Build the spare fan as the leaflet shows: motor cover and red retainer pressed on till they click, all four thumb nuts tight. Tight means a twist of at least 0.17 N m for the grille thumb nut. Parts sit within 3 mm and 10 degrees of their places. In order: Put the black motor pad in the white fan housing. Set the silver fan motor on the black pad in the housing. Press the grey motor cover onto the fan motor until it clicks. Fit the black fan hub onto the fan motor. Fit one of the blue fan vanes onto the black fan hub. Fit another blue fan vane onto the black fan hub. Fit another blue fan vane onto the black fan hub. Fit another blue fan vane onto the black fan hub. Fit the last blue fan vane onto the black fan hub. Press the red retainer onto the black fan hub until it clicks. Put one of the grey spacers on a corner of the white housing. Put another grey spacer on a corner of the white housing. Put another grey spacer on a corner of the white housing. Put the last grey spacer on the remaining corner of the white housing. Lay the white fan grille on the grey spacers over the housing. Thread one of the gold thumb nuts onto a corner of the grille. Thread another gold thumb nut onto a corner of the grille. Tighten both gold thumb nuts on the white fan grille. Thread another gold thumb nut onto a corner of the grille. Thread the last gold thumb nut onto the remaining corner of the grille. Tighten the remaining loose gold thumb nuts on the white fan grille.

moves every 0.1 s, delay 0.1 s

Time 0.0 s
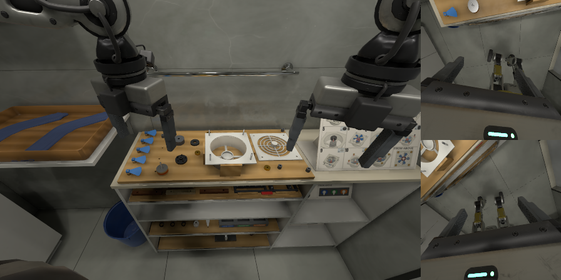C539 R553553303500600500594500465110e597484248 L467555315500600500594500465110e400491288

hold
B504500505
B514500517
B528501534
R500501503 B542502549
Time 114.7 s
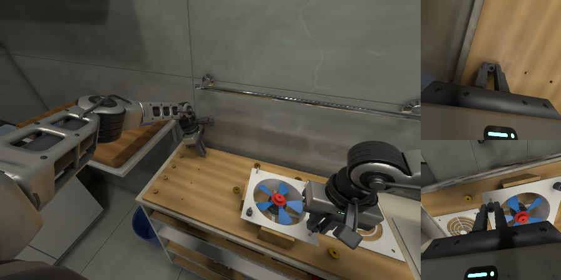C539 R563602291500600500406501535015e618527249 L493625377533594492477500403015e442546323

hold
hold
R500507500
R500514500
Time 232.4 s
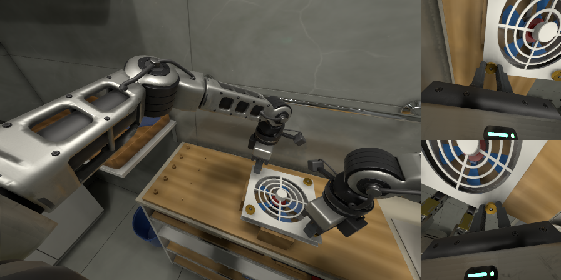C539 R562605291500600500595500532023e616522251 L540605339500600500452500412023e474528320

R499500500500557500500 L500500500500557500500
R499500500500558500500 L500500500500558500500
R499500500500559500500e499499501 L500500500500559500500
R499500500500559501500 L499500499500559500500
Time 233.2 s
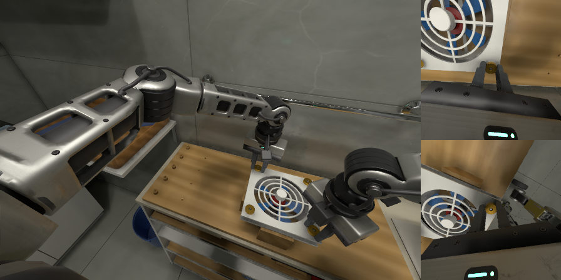C539 R562605290500600500518500402023e616522251 L540605339500600500420500560023e472531321

R499500501501559500500e500501500 L499500499499559500500
R499500502501559500500 L499500500499559500500
R499500502501558500500 L499500500500558501500
R499500502501558500500e499500501 L499500500500558501500
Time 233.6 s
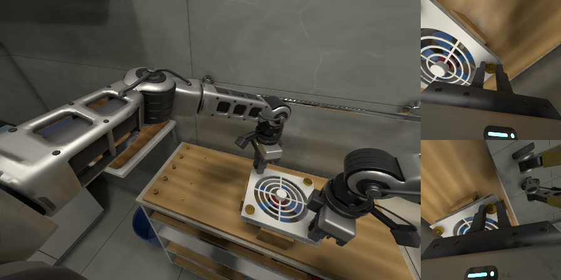C539 R562605290500600499435500424023e616522251 L540605339500600500496500600023e472532321

R499500502501559500500 L499500500500559500500
R500500503501559500500 L499500500500559500500
R500500503501559500500e499501501 L499500500500559501500
R500500503501559499500 L499500500500559501500
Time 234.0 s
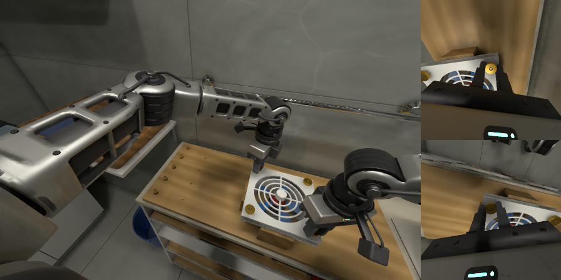C539 R562605290500600499400500502023e616523251 L540605339500600500574499567023e472534321

R500500502501559499500 L499500500499559501500
R500500502501559500500e500501500 L499500500499559501500
R501500502500559500500 L499500500500558500500
R501500502500559500500 L499500500500558500500
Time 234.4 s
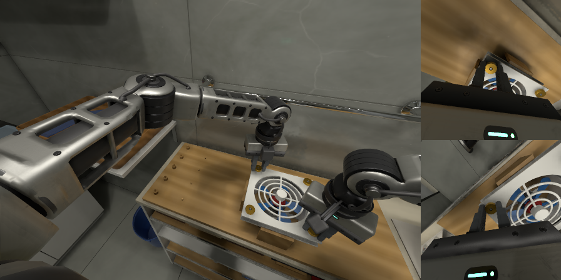C539 R562605290500600500438500579023e616524251 L540605339500600500599500484023e472535321

R500500501500559500500e500501500 L500500500500559500500
R500500501500555499500 L500500500500555500500
R500500501500534499500 L500500500500534500500
R500500501500512500500 L500500500500512500500
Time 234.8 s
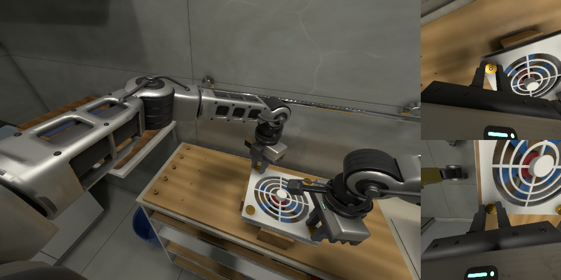C539 R562605291500600500520500598023e616525251 L540605339500600500553500415023e471536321

hold
hold
R500500500500500500510 L500500500500500500510
hold
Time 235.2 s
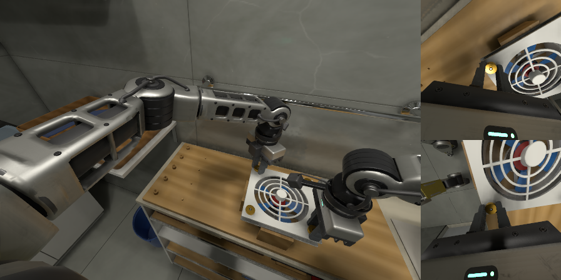C539 R562605291500600499530500595023e616525251 L540605339500600500543500410023e471536321

hold
hold
hold
hold
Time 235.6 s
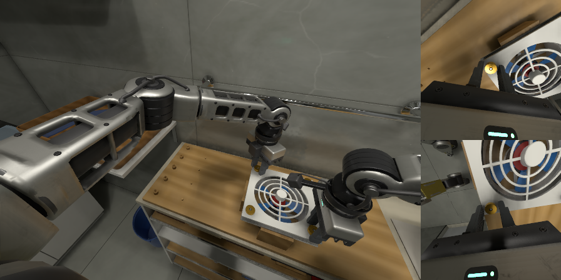C539 R562605291500600499530500595033e616525251 L540605339500600500543500410033e471536321

R500500500500496500500 L500500500500496500500
R500500500500475500500 L500500500500476500500
R500500500500453500500e500497500 L500500500500454500500
R500500500500444500500 L500500500500444500500
